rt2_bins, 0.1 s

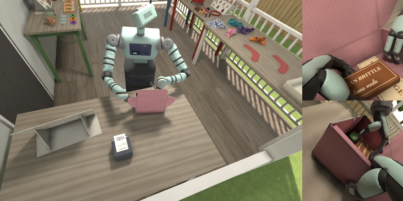R 534 -38 820, 0 0 -100, -4 100 0, 5, tips 13 40 101, 17 57 104, 4 58 104. L 512 95 833, 3 -45 -89, -100 -6 0, 51, tips 12 -8 105, 17 -71 105, 4 -73 104. Base. Camera 1258 4 1839, -61 8 -79, 3 100 7

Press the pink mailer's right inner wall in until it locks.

0 128 128 128 128 128 128 255 128 128 128 128 129 129 128 126 129 128 128 128 128 128 128 141 128 128 128 128 128 128 128 128 128 128 128 128
